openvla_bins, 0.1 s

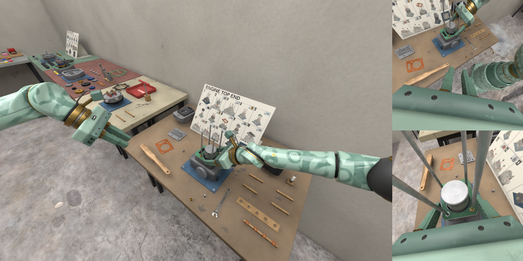R 74 113 653, -58 15 80, 64 -52 56, 79. L -229 33 471, 66 52 54, 9 66 -74, 19. Base. Head 0 41. Camera 641, 0 -75 -66

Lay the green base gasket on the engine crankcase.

128 128 128 128 129 127 151 128 126 126 128 128 128 44 128 128 128 128 128
